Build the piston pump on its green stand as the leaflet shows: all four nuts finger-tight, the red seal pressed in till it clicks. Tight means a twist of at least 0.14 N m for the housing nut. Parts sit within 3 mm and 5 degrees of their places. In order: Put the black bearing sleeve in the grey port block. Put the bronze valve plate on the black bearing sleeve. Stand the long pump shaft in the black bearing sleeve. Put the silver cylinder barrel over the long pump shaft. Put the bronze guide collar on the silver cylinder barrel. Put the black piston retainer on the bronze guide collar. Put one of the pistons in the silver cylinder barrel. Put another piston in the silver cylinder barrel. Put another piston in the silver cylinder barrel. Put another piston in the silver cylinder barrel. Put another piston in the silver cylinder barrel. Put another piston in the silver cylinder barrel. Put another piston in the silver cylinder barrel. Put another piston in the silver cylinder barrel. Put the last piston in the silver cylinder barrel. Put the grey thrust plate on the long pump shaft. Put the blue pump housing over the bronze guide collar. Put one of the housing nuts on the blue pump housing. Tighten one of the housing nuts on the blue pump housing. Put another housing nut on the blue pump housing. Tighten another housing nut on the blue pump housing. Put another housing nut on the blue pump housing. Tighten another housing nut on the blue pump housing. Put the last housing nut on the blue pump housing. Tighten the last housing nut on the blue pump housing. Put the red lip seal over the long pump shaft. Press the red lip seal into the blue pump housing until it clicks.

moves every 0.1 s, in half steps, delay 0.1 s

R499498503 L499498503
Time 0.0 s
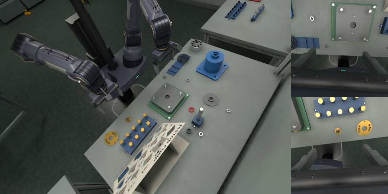C557 R428646335500600500431500428110e360576371 L497650388500600500431500427110e473576462

R499494503 L499494503
R499480503e500482500 L499480503e500482500
R498462501e500464500 L498462501e500464500
R498450501e500454500 L498450501e500454500
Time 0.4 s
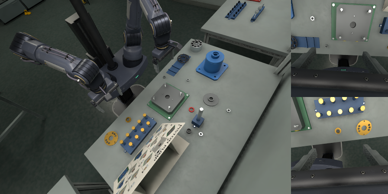C557 R428643335500600500431500427110e360575371 L497647389500600500431500427110e473575462

R499450503e500458500 L499450503e500458500
R499452503e500460500 L501452502e500458500
R499462503e501458497 L499462503e501460497
R498480501e503468497 L499482503e501468497
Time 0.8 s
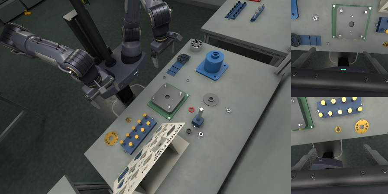C557 R428633335500600500431500427110e359565371 L497637388500600500431500428110e473565462

R501494502
hold
hold
hold
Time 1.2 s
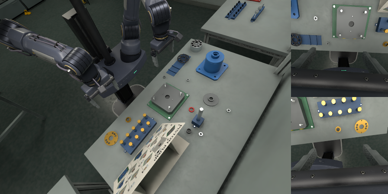C557 R429632335500600500431500428110e360561371 L497636389500600500431500427110e473561462

hold
B502495501
B507485502
B513472504
B518460505
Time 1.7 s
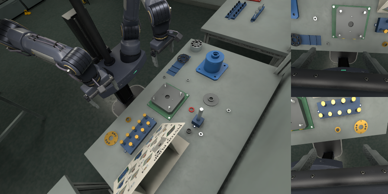C557 R428631332500600500431500427110e358561364 L496636386500600500431500427110e471561456

B522452506
B524446507
B524446507
L498498501 B522451507
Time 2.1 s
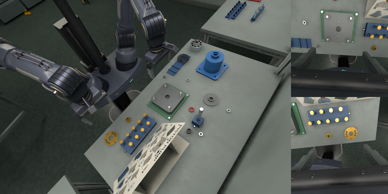C557 R423632313500600500433500426110e353561347 L490636367500600500433500426110e465561440

B519458506
B515468504
B509481502
hold
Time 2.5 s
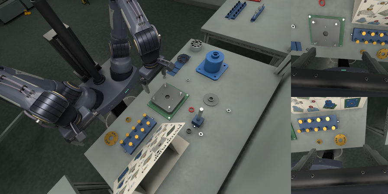C557 R418632294500600500434500425110e348561327 L484636349500600500434500425110e458561422

R501496508
hold
hold
hold
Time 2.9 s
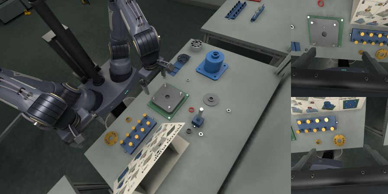C557 R418631293500600500434500425110e348561325 L484636349500600500434500425110e458561421

hold
hold
L514516497500520500460
L533536490497542499460
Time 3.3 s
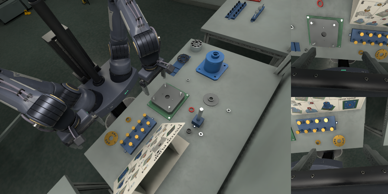C557 R418632292500600500434500425110e348561325 L484636348500600500434500425110e458561420

L551558483497562499460
L565572479497578497460
L569578473495588498460
L569582468493594498465
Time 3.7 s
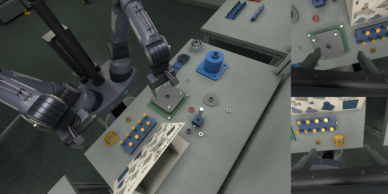C557 R418632292500600500434500425110e348561325 L494647344500600499409500459080e464565414

L564582464494594500500
L560582459496594499500
L553582451496594499500
L546582445494594502500
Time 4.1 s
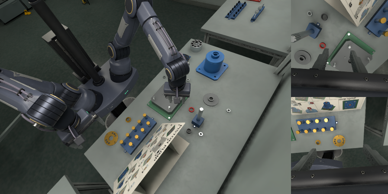C557 R418632292500600500434500425110e348561325 L510668335497600495407499536045e482580401

L536578440494588502500
L529574439494582502500
L522568443496572501500
L517564453498562501500
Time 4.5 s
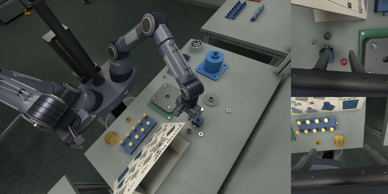C557 R418632292500600500434500425110e348561325 L517682324492600495441499581045e491594393

L512554464498548501500
L509546473498536501500
L505534483498522501500
L501526491498512501500
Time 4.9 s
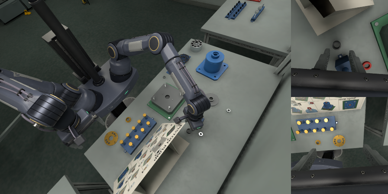C557 R418632292500600500434500425110e348561326 L521696315489599498477499597045e495611382

L499512498
L500502500499500498500
hold
hold
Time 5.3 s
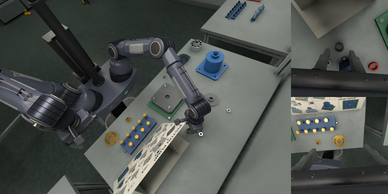C557 R418632292500600500434500425110e348561326 L521699314489599498481500598045e495612382

L499498503
hold
L499508503
L499526503
L499540503
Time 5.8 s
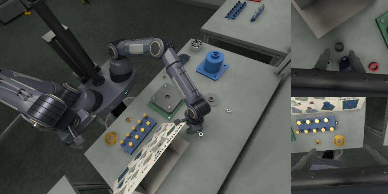C557 R418632292500600500434500425110e348561326 L521701314490599498480500598045e495613381

L499542503
L499534503
L499524503
L499512503
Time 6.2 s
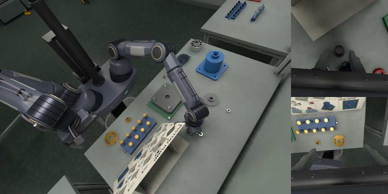C557 R418632292500600500434500425110e348561326 L521708314490599498480500598045e496617380

L499504503
hold
L498498501500500500471
hold
hold
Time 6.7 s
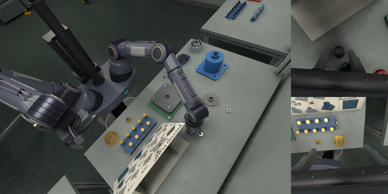C557 R418632292500600500434500425110e348561326 L521710314490599498480500598045e496618380

hold
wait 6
L499498503
hold
hold
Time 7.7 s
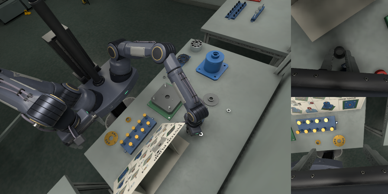C557 R418632292500600500434500425110e348561326 L521710315490599498480500598026e496618380

L499466503
L497432503
L493410511500498500500
L487408524501494502500
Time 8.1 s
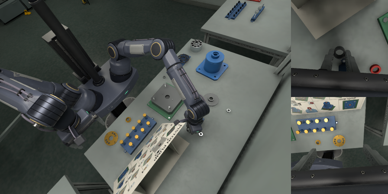C557 R418632292500600500434500425110e348561326 L521700315490599498480500598026e495613382

L479418548500488500500
L467442574500482500500
L460464589500478500500
L456478595501476502500
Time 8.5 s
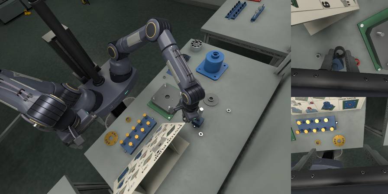C557 R418632292500600500434500425110e348561326 L515685326491599496470501595026e493597393

L456490597501476502500
L455496599501476502500
L454502597501476502500
L455508593500476500500
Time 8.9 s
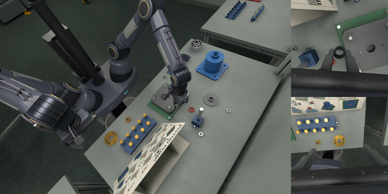C557 R418632292500600500434500425110e348561325 L506684347491599495453501589026e489583409

L458518590500478500500
L463524579501482502500
L470532564503486501500
L479536542502490499500
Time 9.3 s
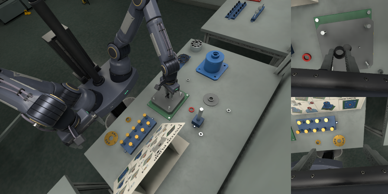C557 R418632292500600500434500425110e348561325 L497688365491599493440500580026e483575421

L487534524500494500500
L495524510
L498512505
hold
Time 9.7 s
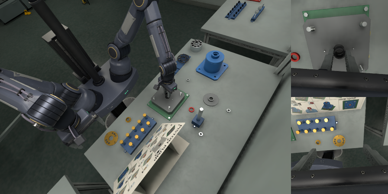C557 R418632292500600500434500425110e348561325 L495695369491599493437500578026e484576421

hold
hold
L499510498
L501520497
L502524499
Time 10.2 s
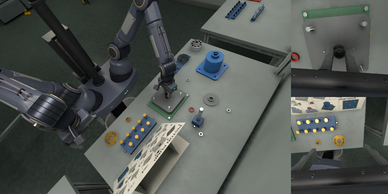C557 R418632292500600500434500425110e348561325 L495696369492599493437500578026e484577420

L500518500
L499510503
hold
hold
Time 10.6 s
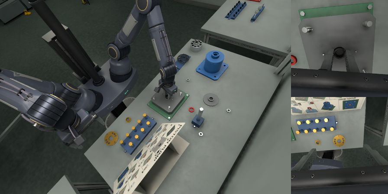C557 R418632292500600500434500425110e348561325 L495700369492599493438500578026e487579418

hold
L498498501500500500515
L498498501500500500514
hold
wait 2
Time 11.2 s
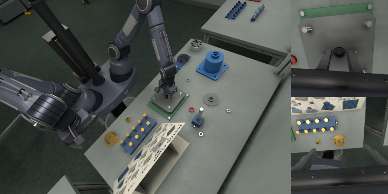C557 R418632292500600500434500425110e348561325 L495700369491599493437500578041e487579418

hold
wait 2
R474486499 L489470498500498500500
R449472495 L474444492502494499500
R426460495 L443440484501490497500
